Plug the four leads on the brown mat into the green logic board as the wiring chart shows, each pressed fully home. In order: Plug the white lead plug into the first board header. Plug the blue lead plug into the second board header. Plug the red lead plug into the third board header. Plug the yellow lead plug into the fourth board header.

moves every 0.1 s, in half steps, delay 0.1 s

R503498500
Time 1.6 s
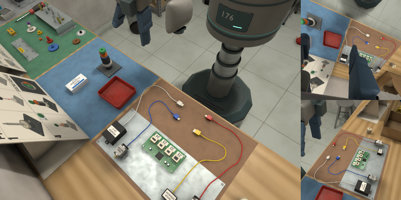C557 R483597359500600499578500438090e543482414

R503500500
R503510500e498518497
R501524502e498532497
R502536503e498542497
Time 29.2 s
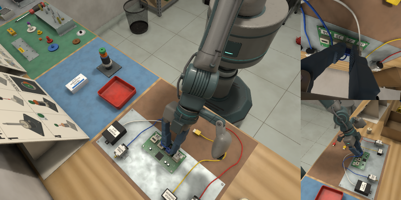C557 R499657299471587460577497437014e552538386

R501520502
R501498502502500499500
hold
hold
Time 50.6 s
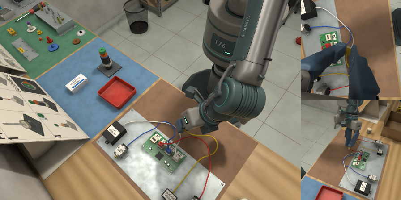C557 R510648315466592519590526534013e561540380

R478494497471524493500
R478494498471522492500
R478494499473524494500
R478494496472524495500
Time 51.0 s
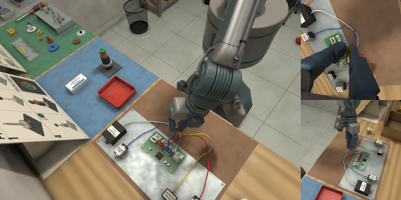C557 R504647314474596502596526508013e557535385

R478496495472524495500
R478496496472526494500
R476496498472526493500
R476500497474526493500
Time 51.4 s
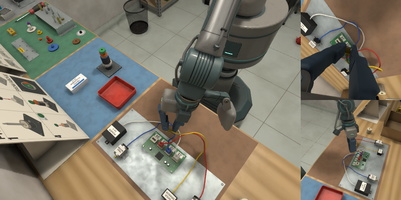C557 R500647313477596487596521484013e554532390

R478502496473526495500
R477502496475528496500
R477502497474528495500
R476506497476526495500
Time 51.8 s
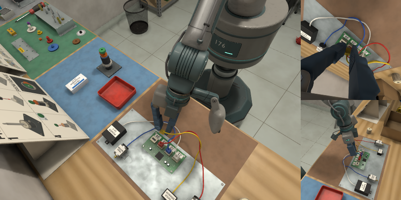C557 R494648312477594473591512461013e551530393

R478510498475526495500
R480514496478526495500
R482518496482524496500
R486522497486516497500
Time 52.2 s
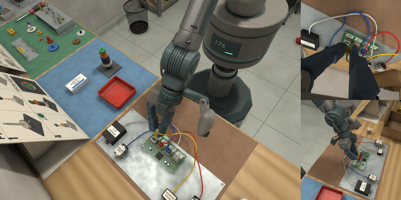C557 R490650311475589463583501444013e548531394

R492522499493508498500
R497512500497504500500
hold
hold
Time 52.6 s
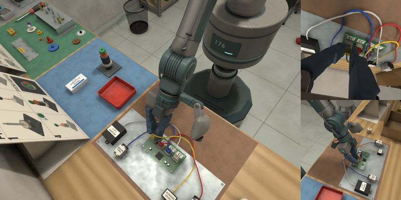C557 R487655310473587460578496437013e546534393

hold
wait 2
R500502503500498500500
R500504503
R501506502
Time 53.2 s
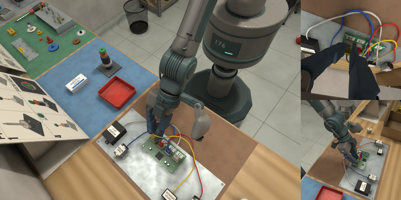C557 R487655310473587460578496438013e545534393

R501508502
R501508502
R501510502
R501512502
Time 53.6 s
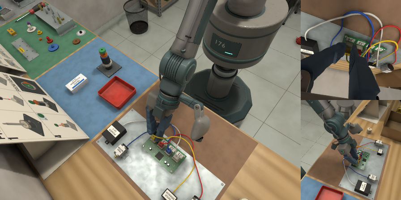C557 R487656310473587459578496438013e545535392

R501516502
R501518502
R501520502
R501520502
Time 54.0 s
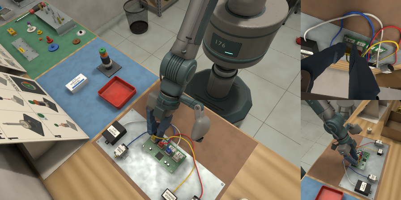C557 R487658310472587459579496438013e545536392

hold
R500518503
hold
hold
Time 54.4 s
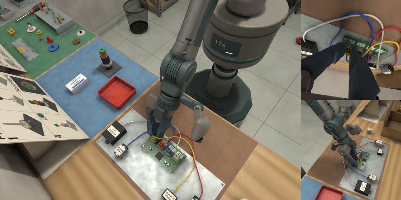C557 R487658310472587459578496438013e544536392

R501510502
R501502502503500497510
R501500502
hold
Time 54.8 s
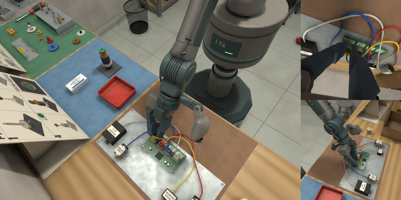C557 R487658310473587459578496438013e545536392

hold
R504492505
R506478508
R512462514500500500526
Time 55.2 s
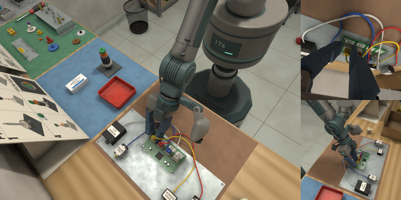C557 R487658310473588460578496438024e545536392

R515452521
R519446526
R523434533
R526424541
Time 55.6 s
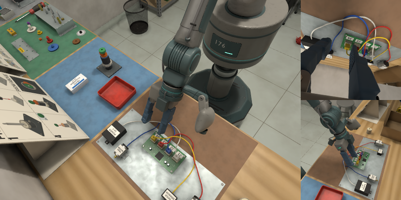C557 R490649314473587460578496438050e548528397

R526426541
R523438533
R518454524
R511466517500500500500
